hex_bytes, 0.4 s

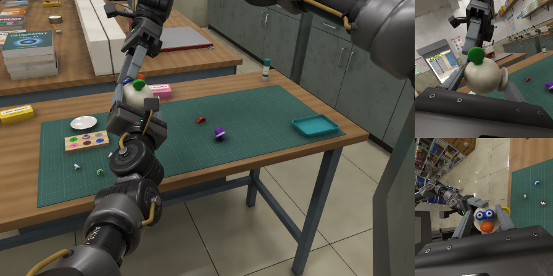R -169 285 655, -25 62 -75, -54 55 64, 51. L -146 328 634, -16 -13 98, 79 57 21, 80. Camera 552, 1 56 83, 100 -2 0

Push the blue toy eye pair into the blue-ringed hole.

81F80673D80080080088E8008008008008008005CD
